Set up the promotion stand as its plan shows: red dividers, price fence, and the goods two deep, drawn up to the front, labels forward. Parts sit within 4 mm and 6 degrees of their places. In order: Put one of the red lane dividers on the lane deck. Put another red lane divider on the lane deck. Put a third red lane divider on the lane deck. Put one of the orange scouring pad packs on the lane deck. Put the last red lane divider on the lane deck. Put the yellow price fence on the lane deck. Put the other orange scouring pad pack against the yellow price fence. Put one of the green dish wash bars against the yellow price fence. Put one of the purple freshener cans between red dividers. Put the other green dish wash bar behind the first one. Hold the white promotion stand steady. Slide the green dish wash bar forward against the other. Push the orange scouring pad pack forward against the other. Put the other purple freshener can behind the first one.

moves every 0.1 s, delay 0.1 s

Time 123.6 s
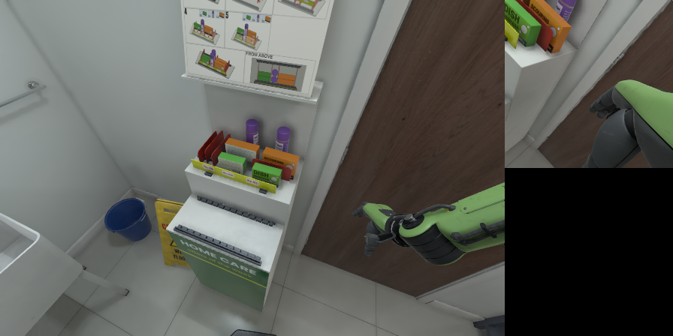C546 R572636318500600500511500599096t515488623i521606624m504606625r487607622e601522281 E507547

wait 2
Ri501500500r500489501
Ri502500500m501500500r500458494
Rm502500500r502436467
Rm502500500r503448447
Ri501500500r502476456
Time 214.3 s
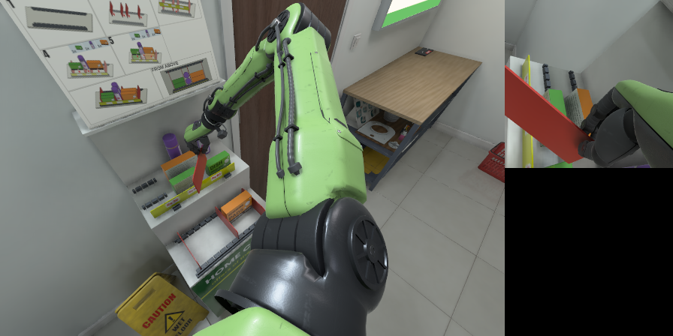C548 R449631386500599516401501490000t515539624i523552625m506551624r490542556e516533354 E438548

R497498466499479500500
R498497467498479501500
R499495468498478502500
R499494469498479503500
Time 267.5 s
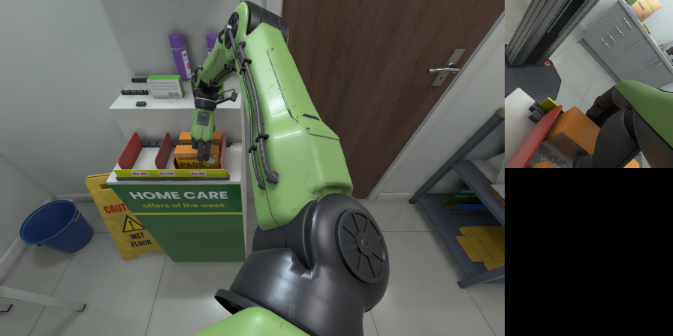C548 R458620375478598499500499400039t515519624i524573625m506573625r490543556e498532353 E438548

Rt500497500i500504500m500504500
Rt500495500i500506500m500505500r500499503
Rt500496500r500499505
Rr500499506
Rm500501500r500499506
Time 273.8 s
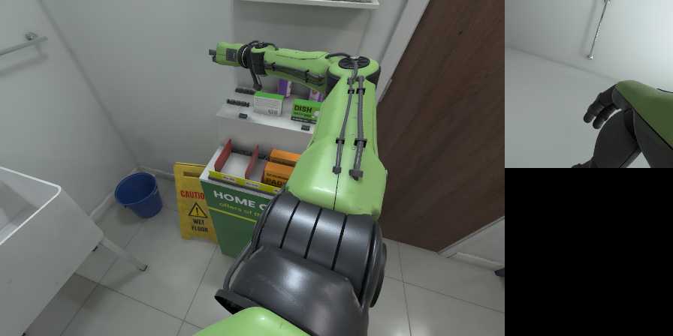C548 R476573454496528596402483501058t515511624i524583625m506583625r490540566e545551350 E438548

R533496518499527517500
R533500513497527516500
R533503509496527516500
R532505505495527516500
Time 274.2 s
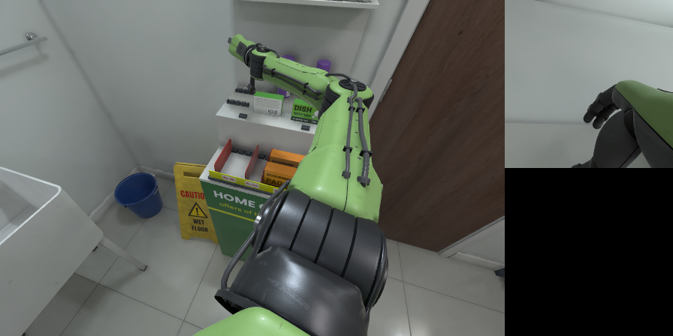C548 R494573461529537588421458544058t515511624i524583625m506583625r490540566e545564350 E438548

R529509501493527516500
R526511497491527515500
R525512492490526514500
R523513486488526514500
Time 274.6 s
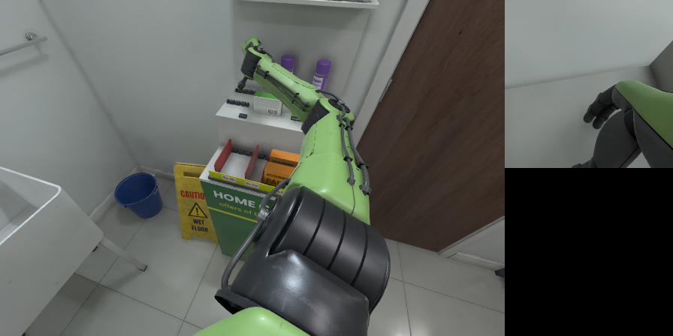C548 R507579460550556566455451575058t515511624i524583625m506583625r490540566e538574350 E438548

R520515481487525514500
R514516478485524513500
R510515475484523512500
R506513472484521511500
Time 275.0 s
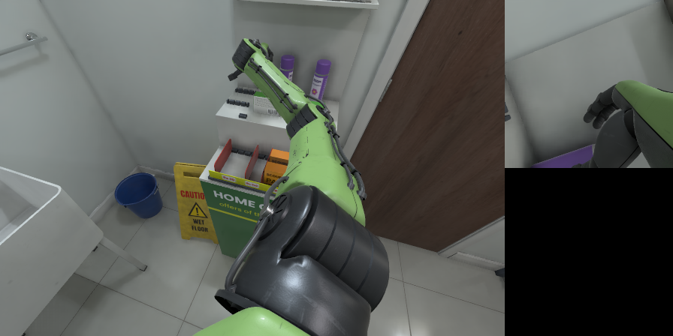C548 R513587449553578532495465594058t515511624i524583625m506583625r490540566e529578352 E438548

R503511470484519510500
R500507471483516510500
R497505472484514509500
R496503476487511506500
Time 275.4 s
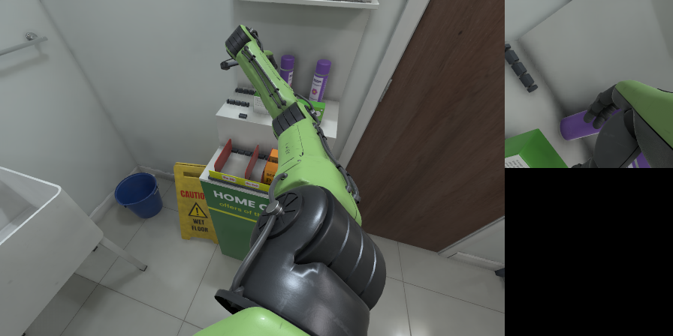C548 R512591436545590499523490597058t515511624i524583625m506583625r490540566e520577354 E438548

R497501482490508504500
R499500490494504503500
hold
hold
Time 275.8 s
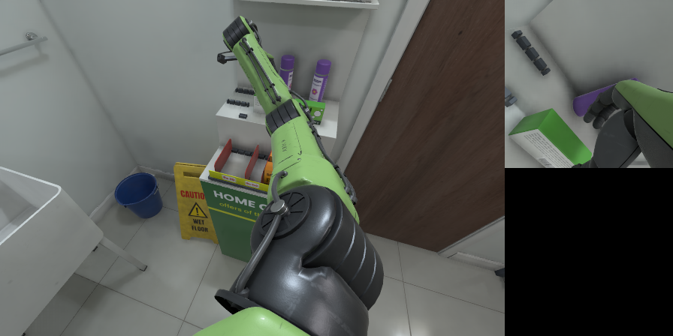C548 R511592431540591487530500596058t515511624i524583625m506583625r490540566e518576354 E438548

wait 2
R500501499
R500505499e501506500
R500513500e500514500
R500519500e500519500
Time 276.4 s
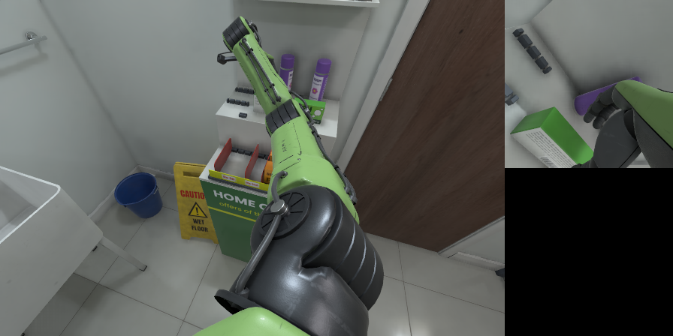C547 R511592431540591488530500596058t515511624i524583625m506583625r490540566e518575354 E438548

R500520500e501520500
R500515499e501516500
R500507499
hold
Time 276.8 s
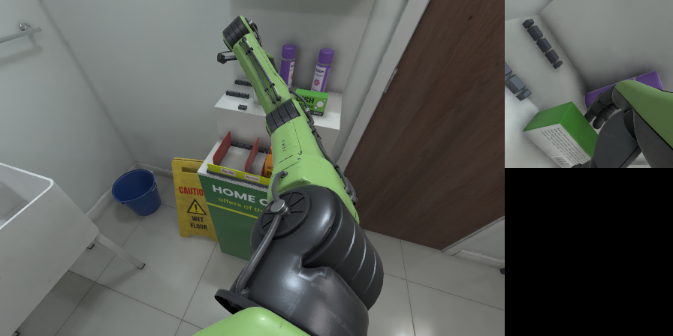C548 R511591431540591487530500596058t515511624i524583625m506583625r490540566e518576354 E438548

hold
hold
hold
R500500500t500506500i500495500m500495500
hold
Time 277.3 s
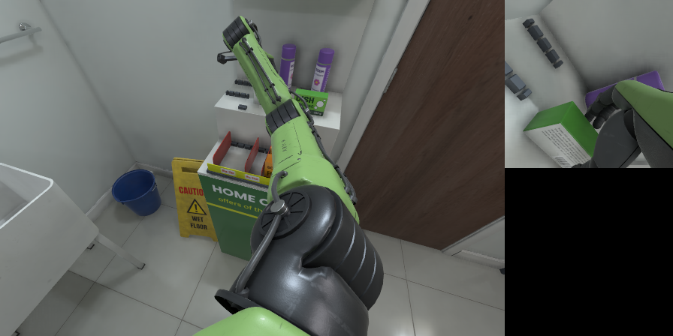C548 R511592431540591487530500596056t515511624i524582625m506583625r490540566e518576354 E438548

Ri500495500m500495500
Rt500504500i500495500m500495500
Rt500504500i500495500m500495500
Ri500495500m500495500
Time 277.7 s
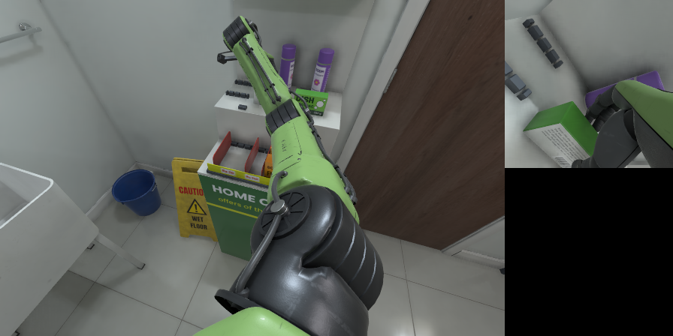C548 R511592431540591487530500596043t515518624i524576625m506576625r490540566e518576354 E438548

Rt500504500i500495500m500495500
Rt500504500i500495500m500495500
Rt500504500i500501500m500501500
Rt500504500i500502500m500502500
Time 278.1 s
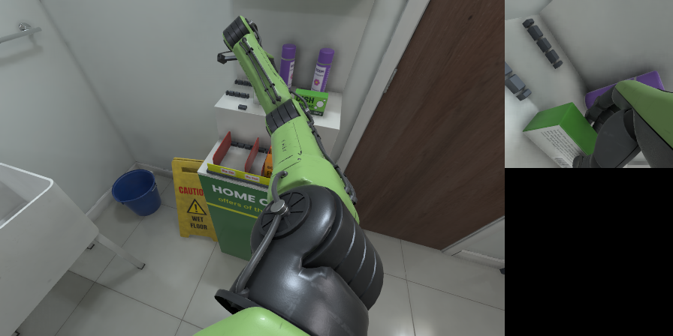C548 R511592431540591488530500596035t515522624i524572625m506571625r490540566e518576354 E438548

Rt500504500
Rt500504500
Rt500501500
Rt501506498i499496499m500496499r500500499
Rt501514497i499492499m500492498r500500497
Rt502521494i499489498m500489497
Rr500500497
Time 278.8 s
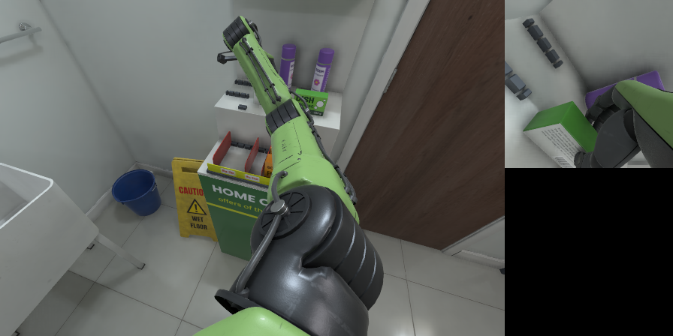C548 R511592431540591487530500596031t515526624i524572625m507572625r490540564e518576354 E438548

Rt502521494i499489498m499489497r500500497
hold
Rr500500497
Rm500490497r500501497
R500498499
R500493499e500494500
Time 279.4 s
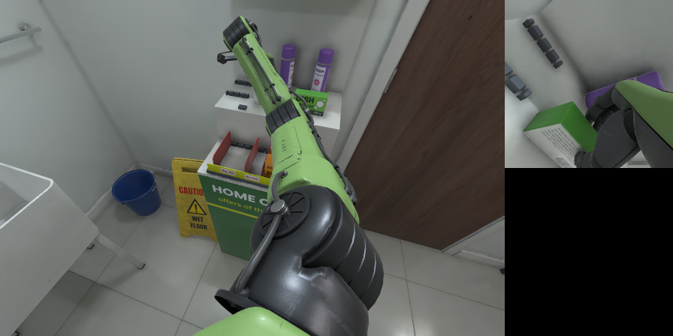C548 R511592431540591488529500596031t515526624i524572625m506572625r490540559e518576354 E438548

R500486500r500501498e500486500
R500478499e501480500
R500472498e501477500
R500471499r500501499e501476500
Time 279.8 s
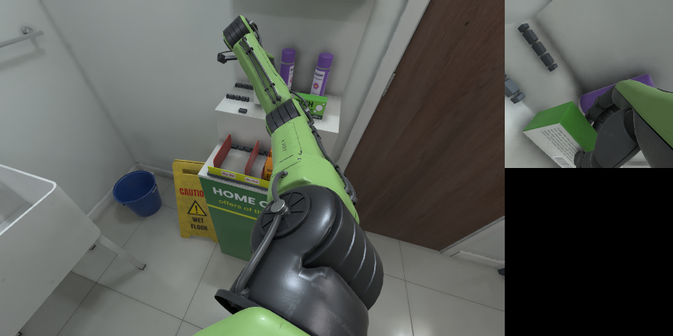C548 R512591431540591487529500596031t515526624i524572625m507572625r490542557e518574354 E438548

R499474500e500477500
R499478500e500478500
R499478500e500479500
R500477499e500478500
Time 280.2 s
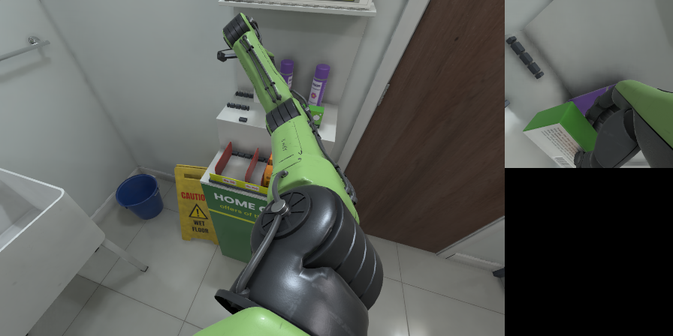C548 R511590431540591488529500596031t515526624i524572625m507572625r490543556e518574354 E438548

R500475499e501478500
R500475499e501478500
R500476499e500478500
R499480499e500480500
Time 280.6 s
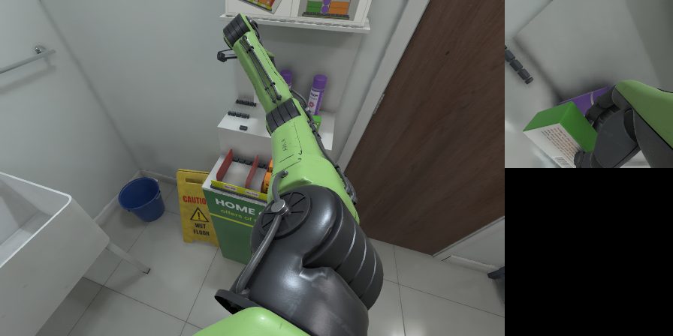C548 R512590431540591488529500596031t515526624i524572625m507572625r490543556e518576354 E438548

R499487499e500485499
hold
hold
hold
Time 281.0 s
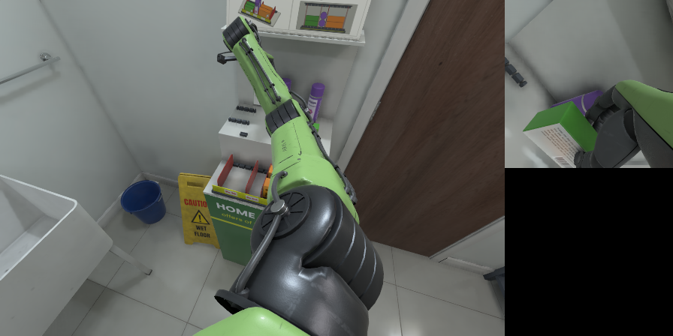C548 R511592431540591487529500596031t515526624i524572625m507572625r490543556e518576354 E438548

hold
hold
R497500505504495497500
R492502512509490495500t500520494
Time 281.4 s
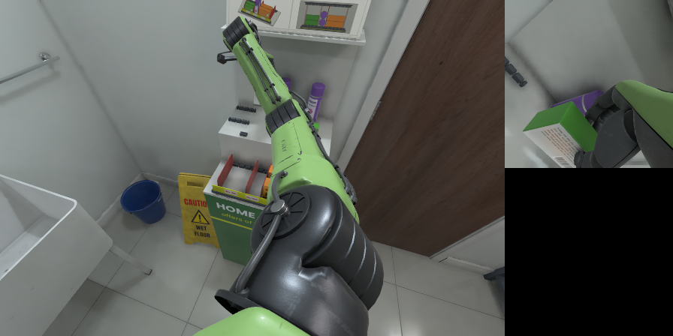C548 R511592431540591487530500596031t515526624i524572625m507572625r490543556e518576354 E438548

R488504517512486493500
R484504520514482492500
R481504518514480491500
R478503515514479492500
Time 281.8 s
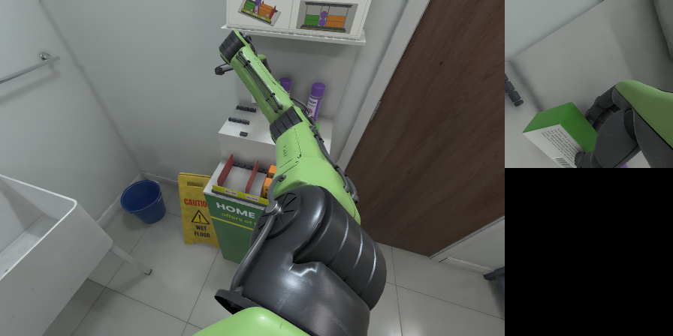C548 R506594440550585515505480598031t514526624i524572625m507572625r490543556e523582351 E438548

R476501513513478492500
R475500510512478492500
R474501506511478492500
R472501503511477493500
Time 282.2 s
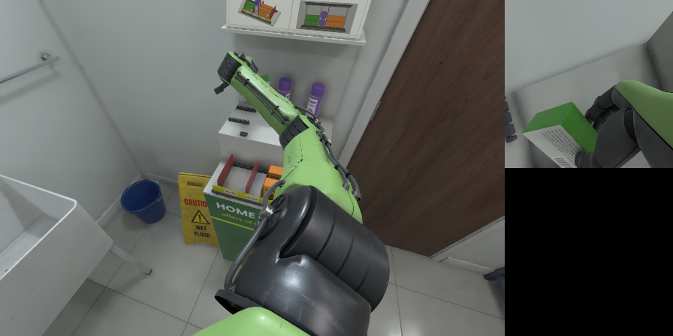C548 R497595446551574543474465590031t514526624i524572625m507572625r490543556e528584350 E438548

R471502499510477493500
R471502496509477492500
R471504493508476492500t502521494
R471505490507476492500
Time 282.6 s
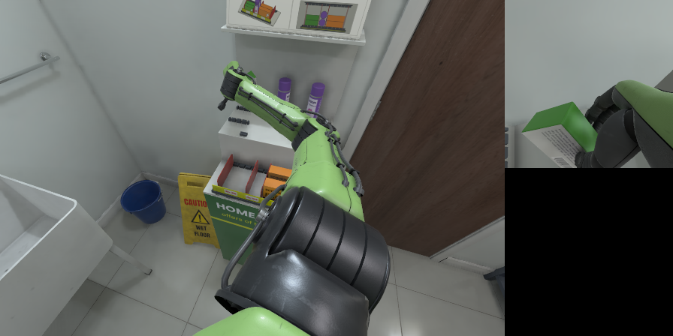C548 R485595447539561569442458570031t514526624i524572625m507572625r490543556e535584348 E438548

R471507486506476492500
R472508483505476492500
R474510480504476492500
R476512478504476491500
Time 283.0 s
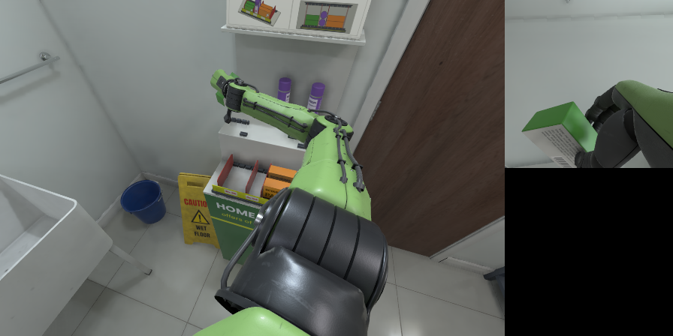C548 R470599441515548586414463535031t514526624i524572625m507572625r490543556e543580347 E438548

R479514475503475491500
R481516473502475490500
R484517471501476490500
R488518470500476490500
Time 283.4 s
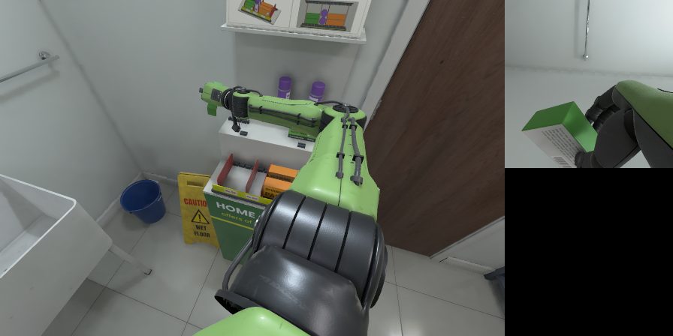C548 R459605431489545589403476500031t515526624i524572625m507572625r490543556e547572347 E438548

R492520470499476490500
R495523469498476489500
R499523469497477489500
R502523469496477488500
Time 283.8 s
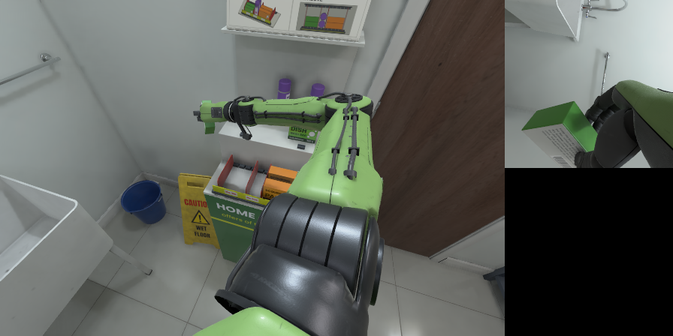C548 R455616417465550579407491465031t515526624i524572625m507572625r490543556e548565348 E438548

R507523469495478488500
R511523469494478488500
R515522471493478487500
R519521473493479486500
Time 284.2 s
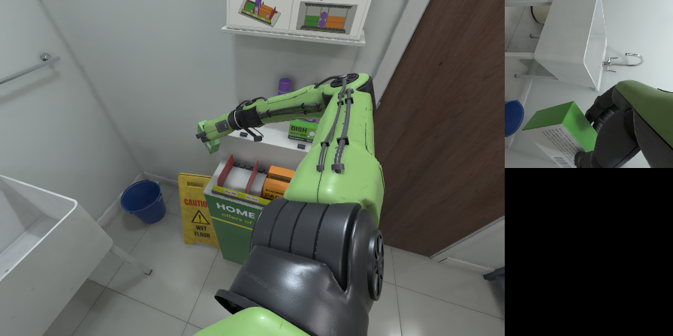C548 R457626404452561563421501439031t515526624i524572625m507572625r490543556e546558350 E438548

R521519475492480486500
R523517476491481487500
R524515479491482487500
R525512482491484487500
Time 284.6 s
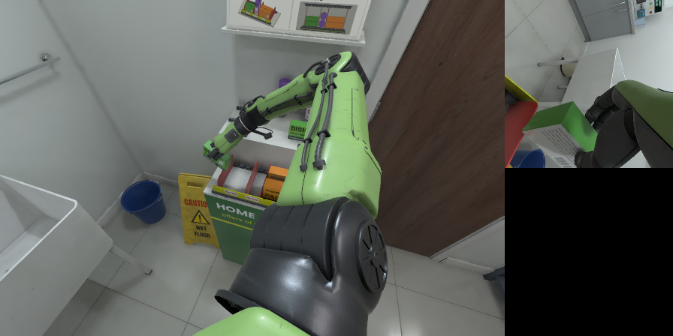C548 R466636391449577539444506417031t515526624i524572625m507572625r490543556e539550352 E438548

R523508485492486488500
R519505489493489490500
R514503492495492492500
R510501495497495494500
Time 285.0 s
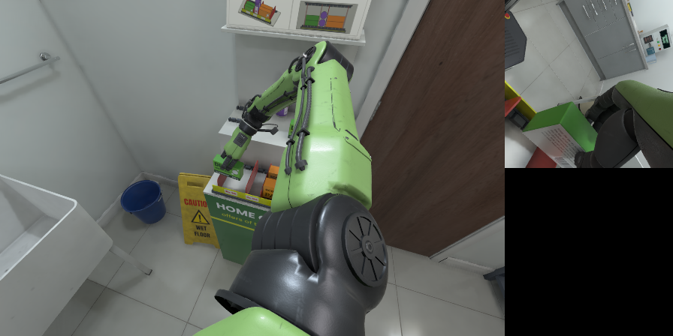C548 R477641383458589517466502406031t515526624i524572626m507572625r490543556e528547355 E438548

R505500498499497497500
hold
R500500500500500499500
hold
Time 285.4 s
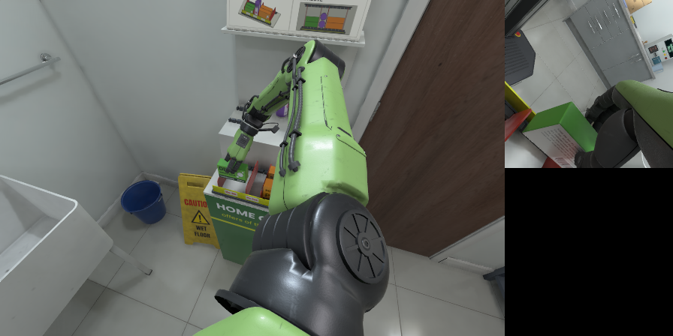C548 R479642382461591514470501405031t515526624i524572626m507572625r490543556e527547355 E438548

hold
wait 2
R500499500
hold
hold
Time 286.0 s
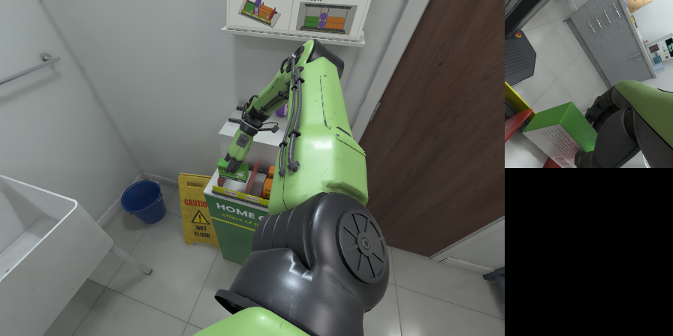C548 R479642382461591514469502405031t515526624i524572626m507572625r490543556e526547355 E438548

R500496501499501501500
R500494502498502502500
Rt503520494
R500498500
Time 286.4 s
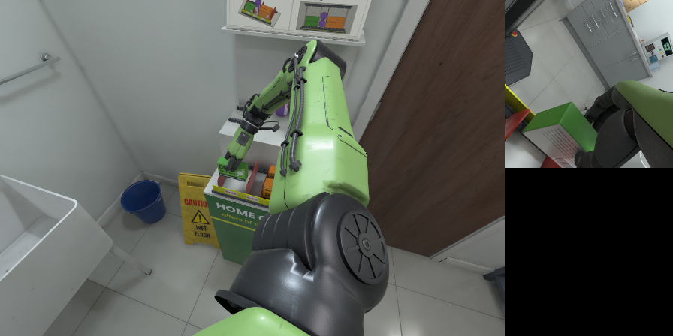C548 R479640382460591513468499405031t515526624i524572626m507572625r490543556e528546355 E438548

hold
hold
hold
R500503500e501504500
R500508500e501509500
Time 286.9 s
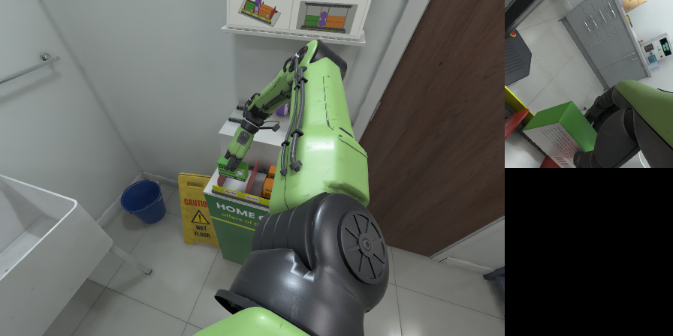C548 R479640382460591513468499405031t516526624i524572626m507572625r490543556e528547355 E438548

R500509500e501511500
R500505500e501507500
Rt501521494m499490497
hold
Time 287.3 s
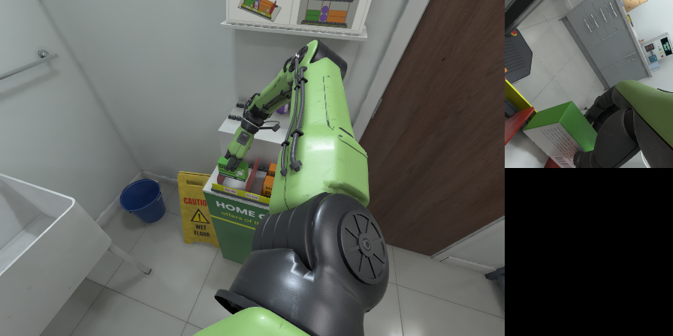C548 R479640382460591513468499405031t516526624i524572626m507572625r490543556e528547355 E438548

hold
hold
hold
R499503500e500505500
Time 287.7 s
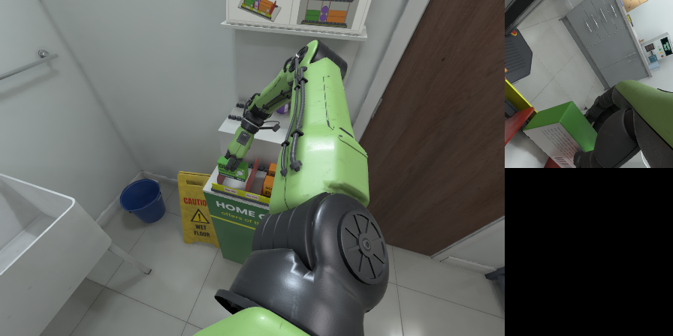C548 R479640382460591513468499405031t516526624i524572626m506572625r490543556e528547355 E438548

R499511499e500512500
R500518500t500521494e501519500
R500524500e501522500
R500526500e501523500
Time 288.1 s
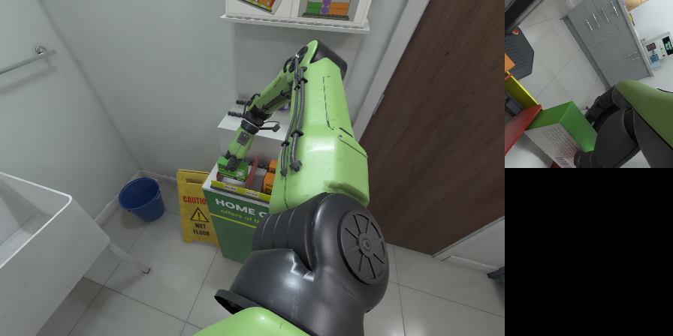C548 R479640382460591513468499405031t515526624i524572626m506572625r490543556e528546355 E438548

R499524500e501523500
R499522500e501522500
R499521501e501522500
R499516501e500521500
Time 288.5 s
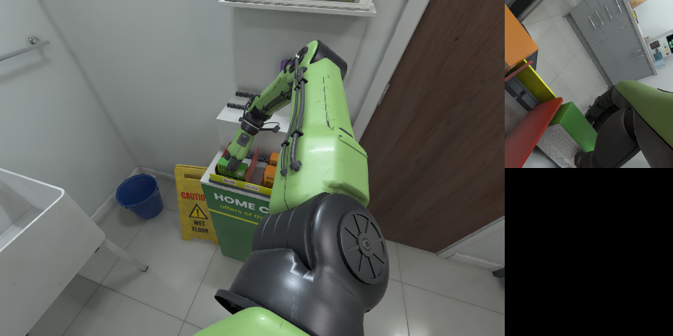C548 R479641382460591514467500405031t514526624i524572625m506572625r490543556e528547355 E438548

R500508500e500513500
hold
hold
R500500499
